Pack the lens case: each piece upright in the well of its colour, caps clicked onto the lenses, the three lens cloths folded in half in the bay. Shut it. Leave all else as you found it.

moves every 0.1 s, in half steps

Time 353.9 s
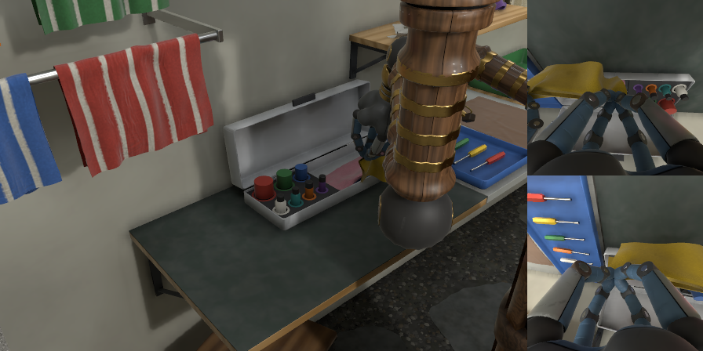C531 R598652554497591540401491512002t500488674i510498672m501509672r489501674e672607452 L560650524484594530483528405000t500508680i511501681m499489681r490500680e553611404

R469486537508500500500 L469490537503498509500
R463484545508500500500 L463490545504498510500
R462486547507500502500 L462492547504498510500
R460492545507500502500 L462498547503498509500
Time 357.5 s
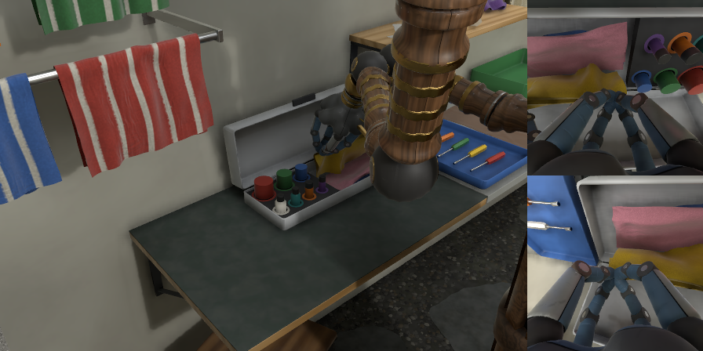C531 R574664586494587550401488510002t500488674i510498672m501509672r489501673e646611473 L537663555468589532481527406000t500508680i511501681m499489681r490500680e555607428

R515508481 L513504482
R516508479 L512506483
R515508481 L513506485
R515508481 L513506485
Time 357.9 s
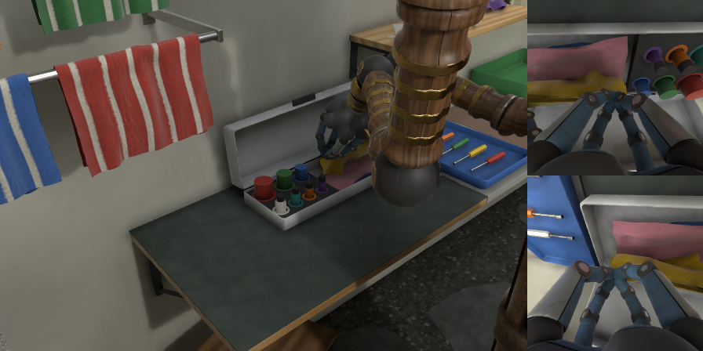C531 R577666582494587550401488510001t500488674i510498672m501509672r489501673e650611470 L540665552468589532481527406000t500508680i511501681m499489681r490500680e555607425

R515508481 L512508483
R515508481 L512508481
R516510479 L512508481
R513510479 L512510483
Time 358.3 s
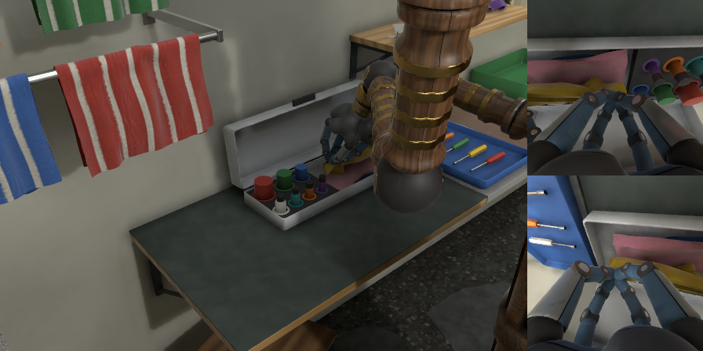C531 R581668578494587550401488510002t500488674i510498672m501509672r489501673e655611466 L543667548468589532481527406000t500508680i511501681m499489681r490500680e555608422

R513510479 L512512483
R515510481 L511512482
R513510482 L511512482
R512510481 L511512482
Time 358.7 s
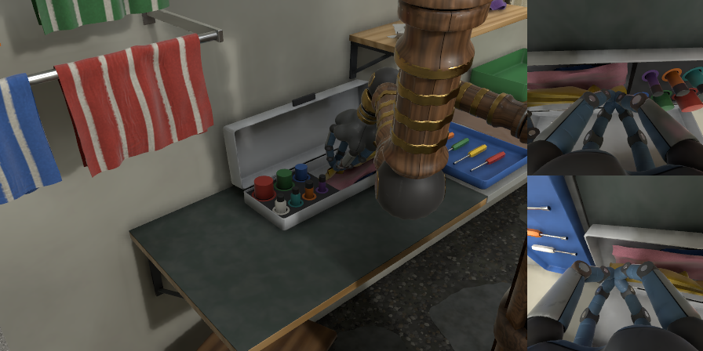C531 R584671574494587549401488510002t500488674i510498672m501509672r489501673e658611463 L545670545468589532481527406000t500508680i511501681m499489681r490500680e555609419

R511508482 L510512485
R511508482 L510514485
R511508482 L509514483
R510508485 L508512485
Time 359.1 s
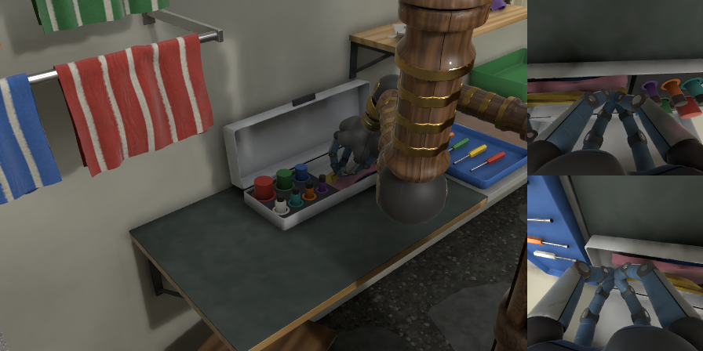C531 R586673571494587549401488510002t500488674i510498672m501509672r489501673e662610460 L547673542468589532481527406000t500508680i511501681m499489681r490500680e555609416

R505504490 L504506493
R502500496
L499498499
hold
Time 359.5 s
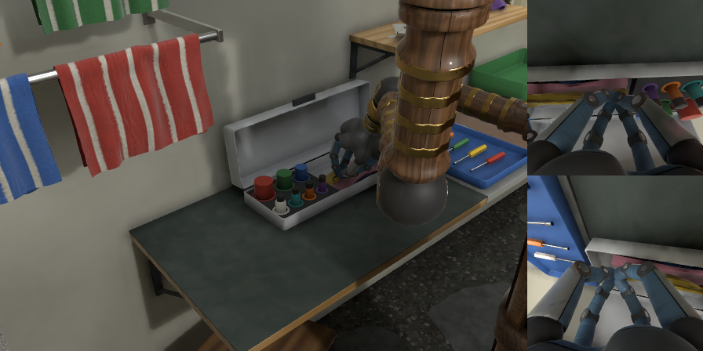C531 R587674570494587549401488510002t500488674i510498672m501509672r489501673e663610460 L548674541468589532481527406000t500508680i511501681m499489681r490500680e555609416

R500498497
L500498497
hold
R502496496
L500498497
R500498497
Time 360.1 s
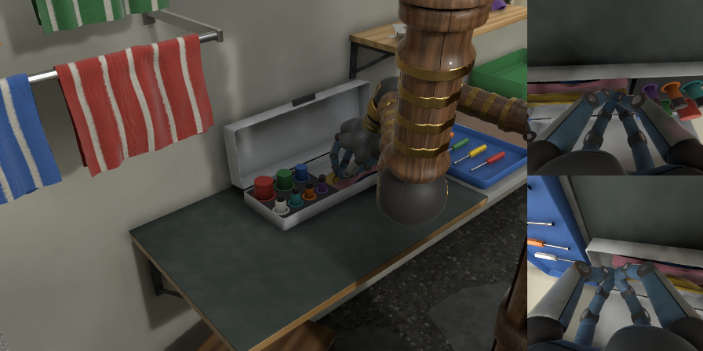C531 R587673570494587549401488510002t500488674i510498672m501509672r489501673e663610459 L548674541468589532481527406000t500508680i511501681m499489681r490500680e555609416

hold
hold
R500496497t500508495i488502492m499488492r516499490 L500496497t500479487i470499479m501530479r529500480
Rt500499499i499502499m499499499r504499497 Lt500496495i486499489m501514489r513500489
R500496497t500490504i511502505m499513505r490499504 Lt500504496i505499496m501492498r493500498
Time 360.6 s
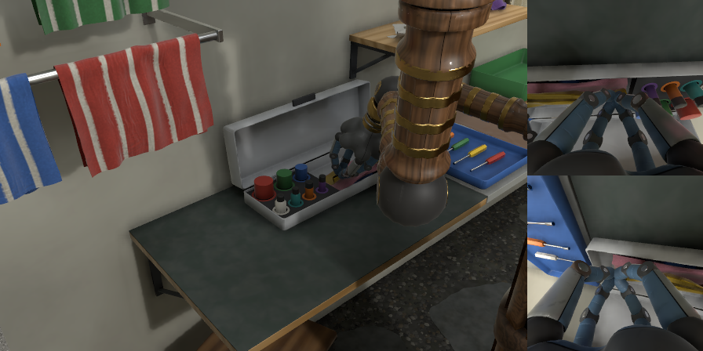C531 R587673570494587549401488510005t500486674i511498673m501510673r489500674e663610459 L548674541468589532481527406001t500510680i512501680m499489680r489500679e555610416

Rt500487505i516502507m499517507r485500505 Lt500513500i511500498m501486500r486500500
Rt500488505r485501505 Lt500513501i512500499m501487499r489500500
Rt500494502i508500503r491500503 Lt500510501i509500501m501492500
Li504500501m500498500
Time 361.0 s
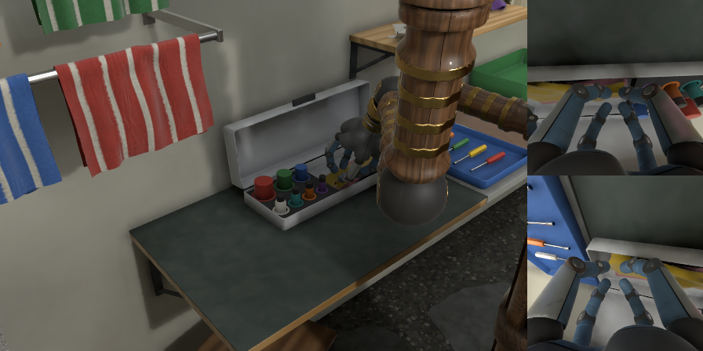C531 R587673570494587549401488510032t500473679i526500679m500525679r474500679e663610459 L548674541468589532481527406026t500523679i523500678m500477678r478500679e555610416

Rr499500500
hold
Li499500500
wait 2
R499488499 L499488499
R499478499 L499478499
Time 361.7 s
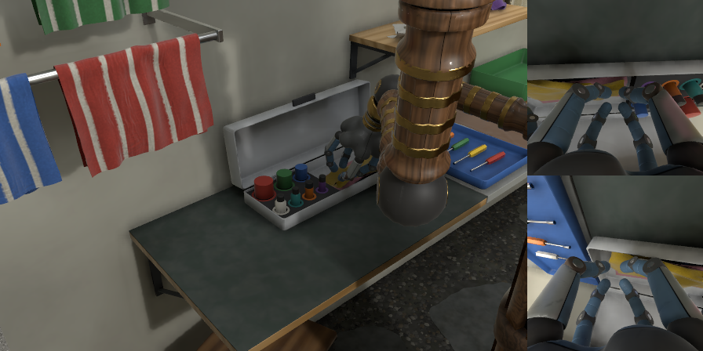C531 R587671570494587550401488510033t500473679i526500679m500526679r474500679e663610459 L548672541468589532481527406026t500523679i523500679m500477679r478500679e555610416

R500476497e501500510 L500474497
R497476500499502499500 L499476499
R484476509492502497500 L487474512495500491500
R472476520486502494500 L475474526489500483500
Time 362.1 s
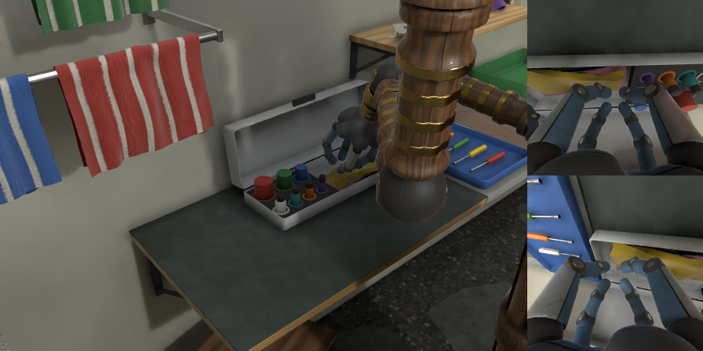C531 R586667571495588547401489511033t500473679i526500679m500526679r474500679e661610462 L547667542470590531482526405026t500523679i523500679m500477679r478500679e555609418

R465476527482502492500 L468476533485500478500
R465474527482502492500 L466476531487502477500e502484564
R467474526482502492500 L468472530487502477500
R468474522483502494500 L475472526488502478500
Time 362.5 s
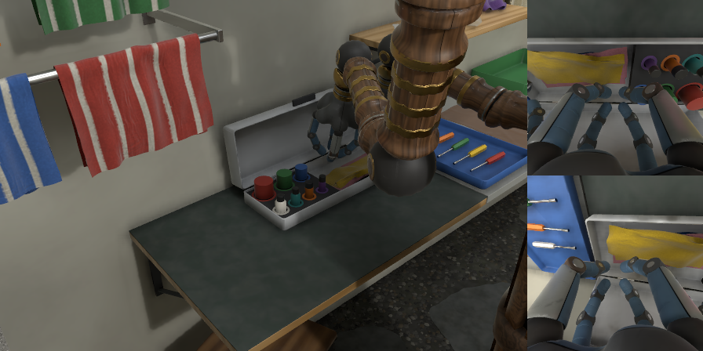C531 R578662577502594533401497514033t500473679i526500679m500526679r474500679e645611474 L540662551489597520485518403026t500523679i523500679m500477679r478500679e555606431

R480482511490500495500 L484480515493500487500
hold
L500498497
hold
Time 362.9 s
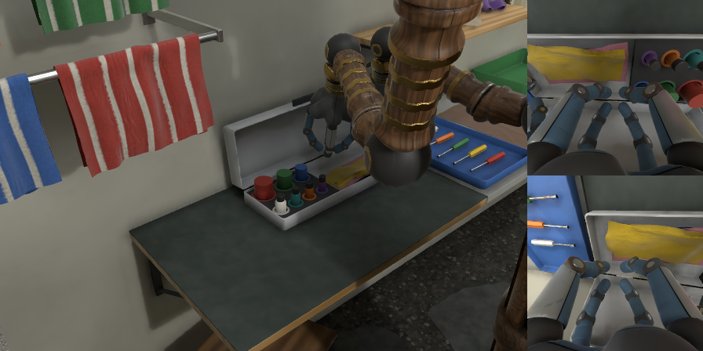C531 R576660578503595531401499514033t500473679i526500679m500526679r474500679e640611478 L539660552492598518486517402026t500523679i523500679m500477679r478500679e554604436

R499496496t500498500i503500500m500503500r497500500 L499496493t500503500i503500500m500497500r497500500
R495488489500500503500t500492500i508500500m500509500r492500500 L493490469499504501500t500508500i509500500m500492500r491500500
R492476477501500507500t500487500i513500500m500514500r487500500 L486482442498508504500t500513500i514500500m500486500r486500500
R493468469503500509500t500488500i512500500m500512500r488500500 L485478429500508503500t500514500i515500500m500486500r485500500
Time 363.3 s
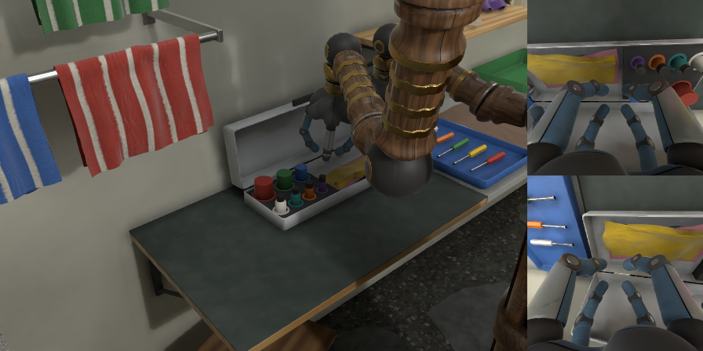C531 R575657575500595531401495514052t500464679i535500679m500535679r465500679e642611476 L537658544491598518482516403046t500533679i532500678m500468679r468500678e553606430

R494468467504498507500t500493500m500508500 L484476427500508503500t500509500
R492470471503498506500 L485476429498508504500
R492470474501500507500 L484478430498510504500
R484468477503500509500 L483482429498510504500
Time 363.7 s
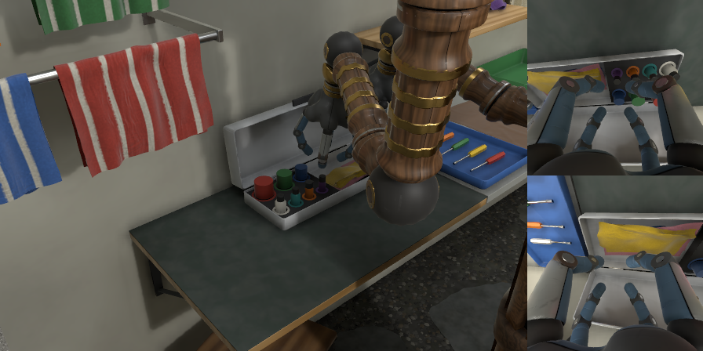C531 R573651570495594533401490513062t500459679i541500679m500540679r459500679e646611473 L534653530490598519475516404059t500539679i540500678m500461679r460500678e552609416

R477470478503498509500 L481486424497510503500
R468468481501498507500 L479490421496512504500
R460466483501498507500 L477494417496512504500
R457466483501498507500 L477496417497512503500
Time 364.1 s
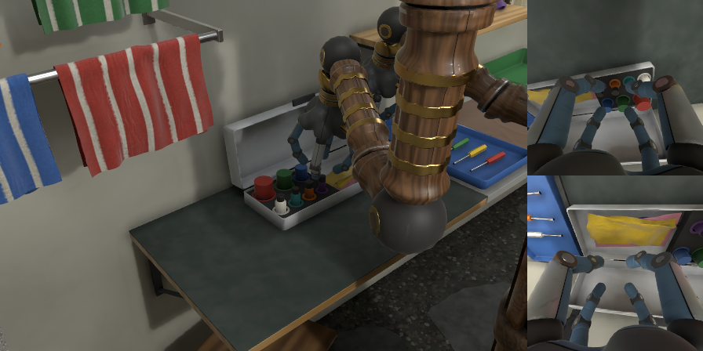C531 R565643565488593534402484511062t500459679i541500679m500541679r459500679e645611473 L529651511489598518466513407059t500540679i540500679m500461679r460500678e550611401

R457466483501500507500 L479494419497512503500
R457464486501500507500 L479494419497512506500
R459466486501498507500 L479496419497512506500
R459468486501498507500 L477496420496512504500
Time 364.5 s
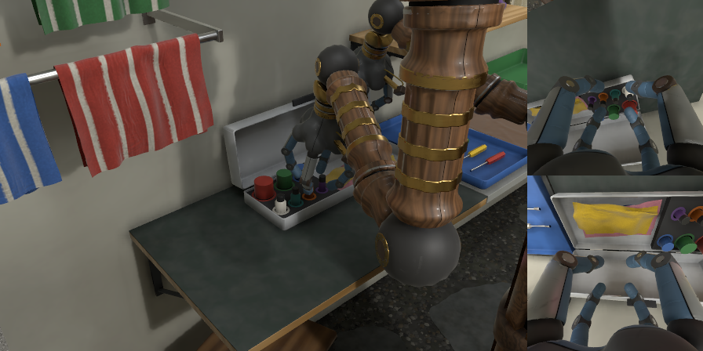C531 R555636562483592535403478510062t500459679i541500679m500541679r459500679e641611475 L524650493488598517456510411059t500540679i540500679m500461679r460500678e549610384

R455468490503498509500 L479496421497512503500
R449474501501498507500 L480498429497510503500
R444482511500498506500 L481502436499508501500
R444486517498500507500 L482504440499506501500e492486442
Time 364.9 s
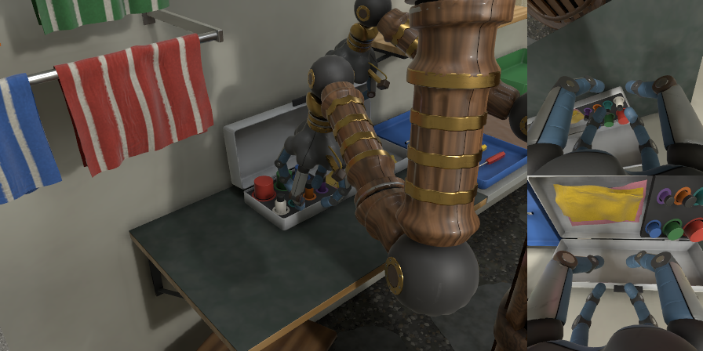C531 R543631563478591535404474509062t500459679i541500679m500541679r459500679e634610479 L519650477487598517450509414059t500540679i540500679m500461679r460500678e549608369

R446484518500500508500 L482504440499506501500
R444482517501498507500 L484502441499508501500
R449484515500498506500 L483502444499506501500
R470490509 L491502464
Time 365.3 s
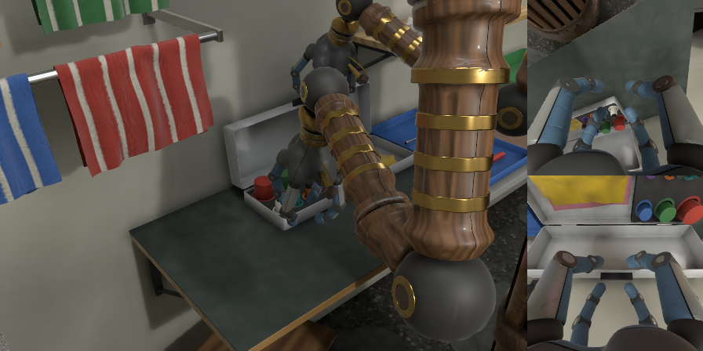C531 R531628567474590535405470509062t500459679i541500679m500541679r459500679e625608485 L515650465487598517446508416059t500540679i540500679m500461679r460500678e548604356

hold
hold
hold
L503498500
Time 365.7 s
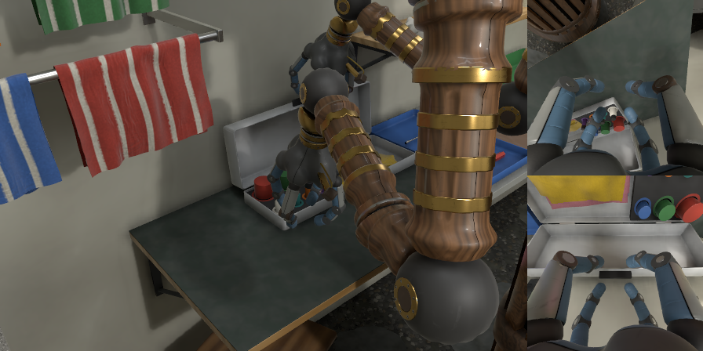C531 R531628567474590535405469509062t500459679i541500679m500541679r459500679e624608485 L515650465487598517446507416059t500540679i540500679m500461679r460500678e548603354

hold
R503498500 L503498500
R504498502
L503500500
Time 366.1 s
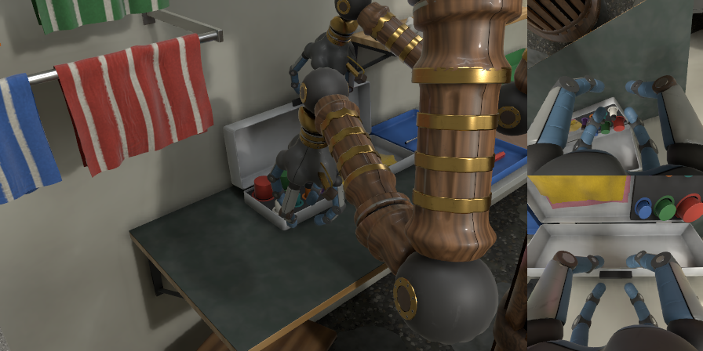C531 R531628567474590535405469509062t500459679i541500679m500541679r459500679e624608485 L515650465487598517446507416059t500540679i540500679m500461679r460500678e548603354

hold
hold
R493504512
R482508525501500501500
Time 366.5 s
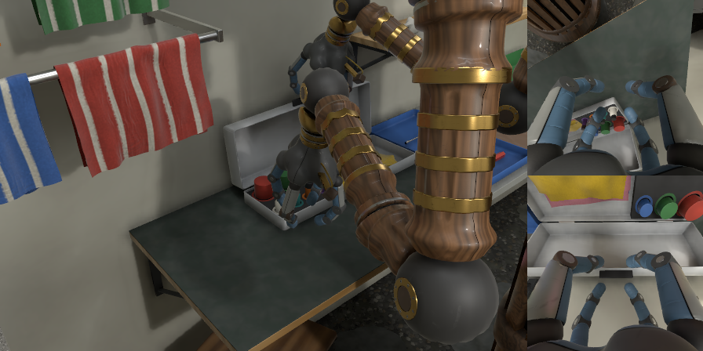C531 R530629569474590535405469509062t500459679i541500679m500541679r459500679e624607486 L515650465487598517446507416059t500540679i540500679m500461679r460500678e548603355

R479508530
R481508529
R488512519501498501500
R498516507
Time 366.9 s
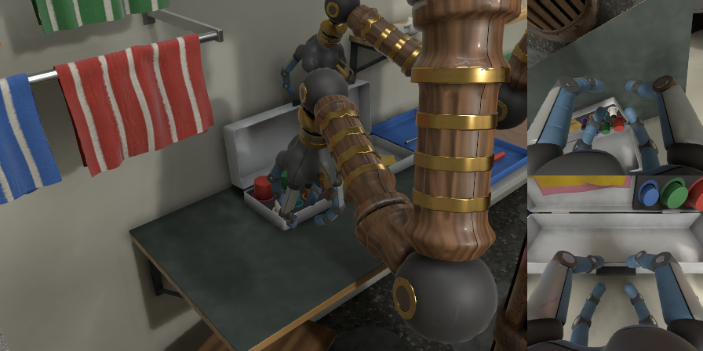C531 R526632575473590535405469508062t500459679i541500679m500541679r459500679e620606489 L515651465487598517446507416059t500540679i540500679m500461679r460500678e548603354

R503520500
R501520499
R500520500500500500500
R500520500
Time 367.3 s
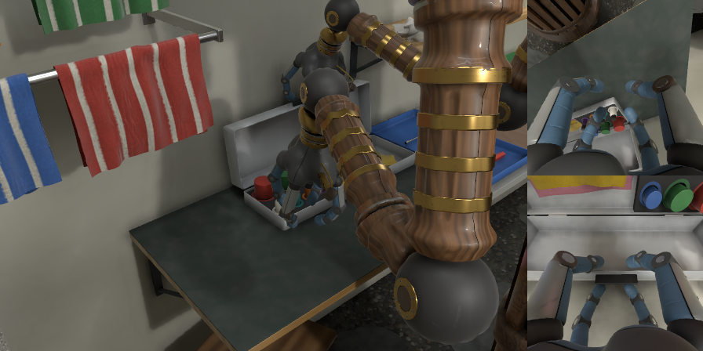C531 R525636575473590535405469508062t500459679i541500679m500541679r459500679e621606488 L515650465487598517446507416059t500540679i540500679m500461679r460500678e548603354

hold
R501502499
hold
hold
R507496493
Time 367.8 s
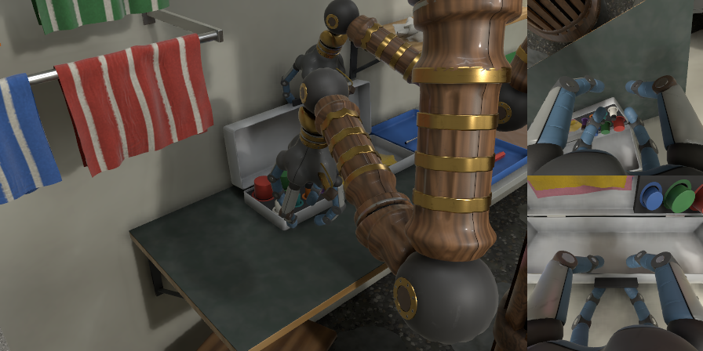C531 R526637575473590535405469508062t500459679i541500679m500541679r459500679e621607488 L515650465487598517446507416059t500540679i540500679m500461679r460500678e548603354

R513494488
R513492485500502500500
R515494484499502499500
R516494482497500497500
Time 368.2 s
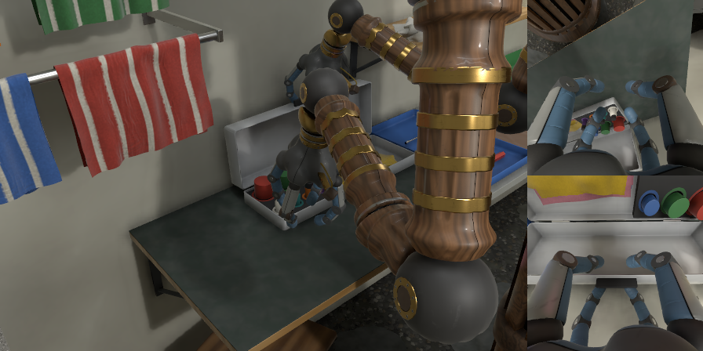C531 R528636572474590535405469509062t500459679i541500679m499541679r459501679e623607486 L515650465487598517446507416059t500540679i540500679m500461679r460500678e548603354

R516494479
R519494477499500499500r501499500
R521492475496500498500m501499500
R519494477494500497500
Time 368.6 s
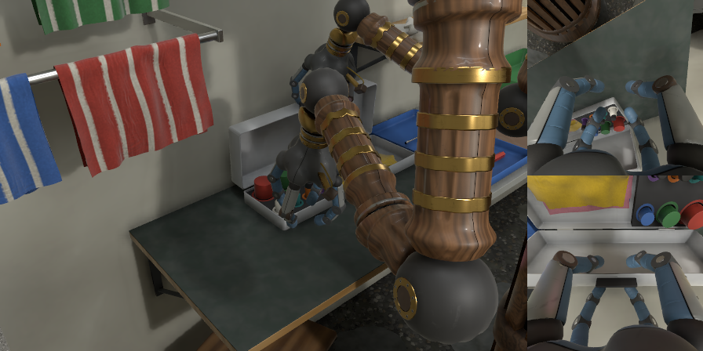C531 R532635567475591533405471509063t500459679i541500679m500541679r458500679e626608484 L515650465487598517446507416059t500540679i540500679m500461679r460500678e548603354

R519496477
R518498478497500497500m501499500r502499500
R516498482
R510498490
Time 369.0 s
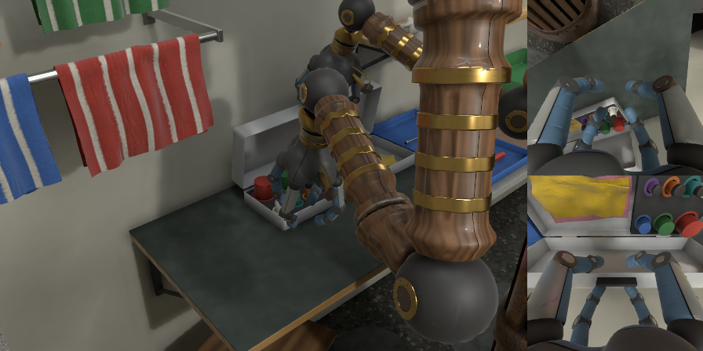C531 R535635563477592531404473510062t500459679i541500679m500541679r459500679e628609483 L515650465487598517446507416059t500540679i540500679m500461679r460500678e548603355

hold
R501498499
Rr501499499
hold
R506500492499500499500
R512500483496500498500
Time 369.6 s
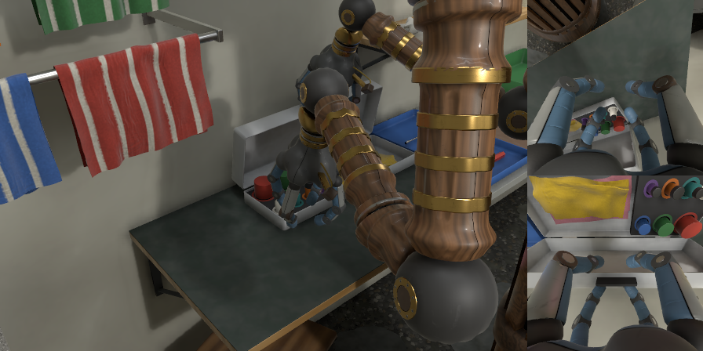C531 R535635562477592531404473510062t500459679i541500679m500541679r460500679e629609482 L515650465487598517446507416059t500540679i540500679m500461679r460500678e548603355

R518500478
R519502477500500500500
R519504477504500502500
R518506478507500504500
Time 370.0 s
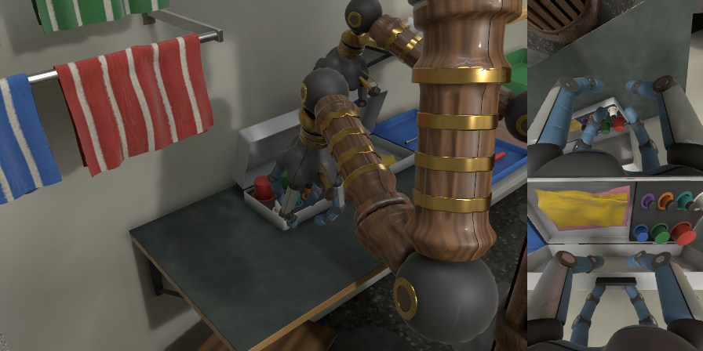C531 R539636557477592531404473510062t500459679i541500679m500540679r460499679e633610479 L515650465487598517446507416059t500540679i540500679m500461679r460500678e548603354

R516508479508500506500r501500500
R515508481508500506500r500501500
R515508484510500507500
R513508485510500507500m499501500
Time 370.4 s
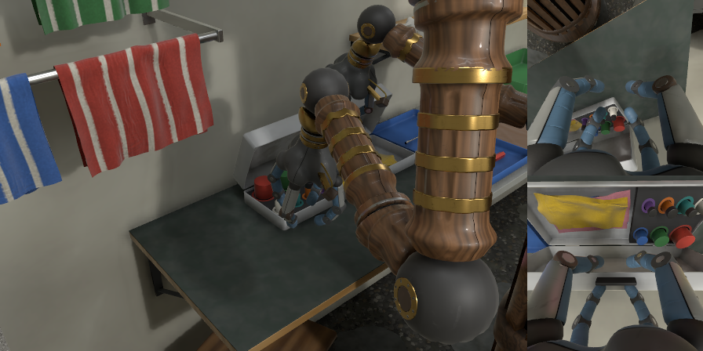C531 R542637554474590536405469508062t500459679i541500679m500540679r460500679e642611473 L515650465487598517446507416059t500540679i540500679m500461679r460500678e548603355

R513508485510500507500
R512508486508500506500
R512510486508500506500
R513510485507500507500r500499500
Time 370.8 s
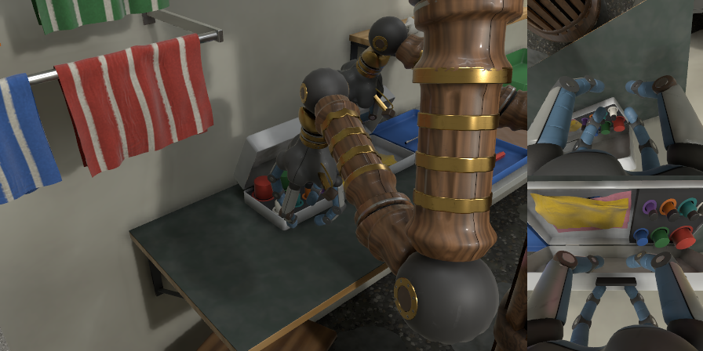C531 R544639551468585542407463505062t500459679i541500679m499541679r459501679e650611468 L515650465487598517446507416059t500540679i540500679m500461679r460500678e548603355

R515510484507500507500m501500500
R515512484508500506500
R513514482511500506500
R512512483510500507500
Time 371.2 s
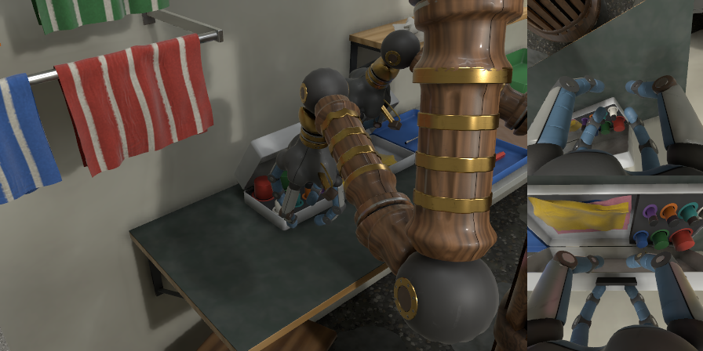C531 R546641548465581547409459503062t500459679i541500679m500541679r459500679e659611463 L515650465487598517446507416059t500540679i540500679m500461679r460500678e548603355

R507508490507500504500
R503502497
hold
hold
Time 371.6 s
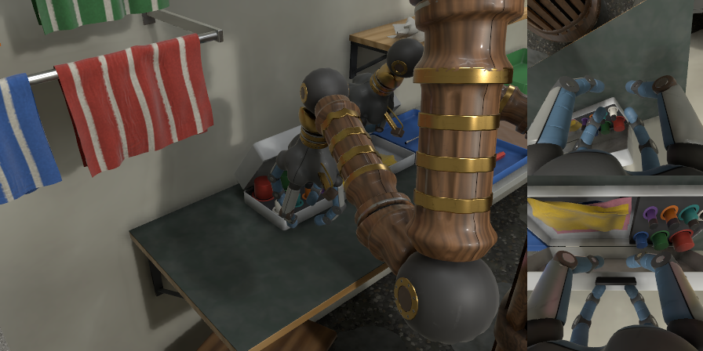C531 R547643546463578550410456502062t500459679i541500679m500540678r459500679e662610461 L515650465487598517446507416059t500540679i540500679m500461679r460500678e548603355

Rm499501501
R504500499501500501500
R507504496504500504500
R510506490508500509500e536492488
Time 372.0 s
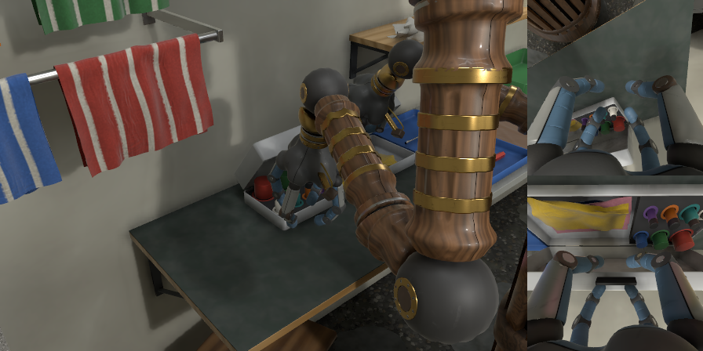C531 R547643546461577551411455501062t500459679i541500679m500541679r459500679e664610460 L515650465487598517446507416059t500540679i540500679m500461679r460500678e548603355

R515512486511500509500
R513514485511498509500
R512516483511500509500
R512516483512500507500
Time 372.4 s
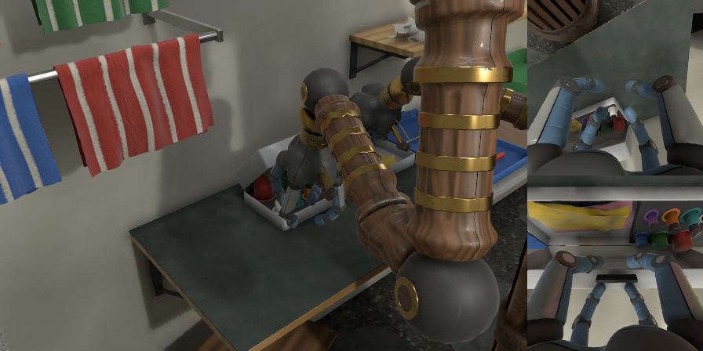C531 R550646543456570557414449497062t500459679i541500679m500541679r460500679e673608457 L515650465487598517446507416059t500540679i540500679m500461679r460500678e548603355

R512516486512500507500m500500499
R512516486511500509500
R512518486511500509500
R510518488511500509500
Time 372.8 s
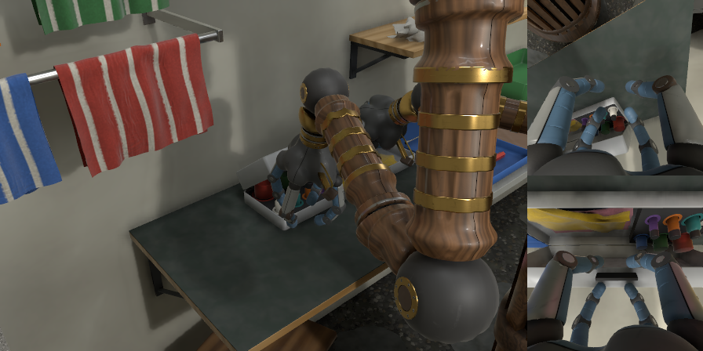C531 R552649541453563562417445493062t500459679i541500679m500541678r460499678e680605452 L515650465487598517446507416059t500540679i540500679m500461679r460500678e548603355

R510518488511500509500
R509518489511500509500m500500501r499501501
R509518489510500507500
R506514492507500504500
